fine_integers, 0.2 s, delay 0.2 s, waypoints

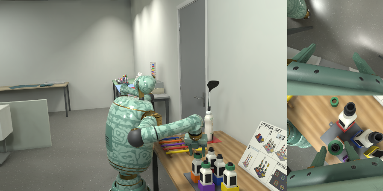R 242 -516 961, 26 30 -92, 76 -65 1, 53. L 195 677 965, 0 0 -100, 0 100 0, 110. Base. Camera -457 -1651 1502, 34 93 -16, 94 -35 -5
24218,-51568,96110,-26514,-12255,-5592,5316,19543,67657,96459,-10,-31386,-34,11000,0,0,0

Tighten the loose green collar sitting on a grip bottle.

24358,-51444,95753,-28032,-12975,-1876,5316,19505,67640,96412,-2,-31414,-11,11000,4,22,4
